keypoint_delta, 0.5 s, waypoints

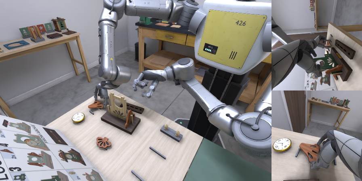R -212 518 564, -26 92 -28, -66 3 75, 45, tips 12 8 132, 16 93 133, 7 47 80, -11 44 71. L 5 401 494, -62 52 -58, 75 17 -64, 19, tips 16 -26 122, 17 -76 123, 7 -47 80, -11 -43 71. Base. Camera 539, -1 61 79, 100 2 0

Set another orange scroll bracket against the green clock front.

R499502499489501515513500488t502509492i500492493m500500500r500500500 L500500500503501497496499503t500500500i500501500m500500500 B500500500
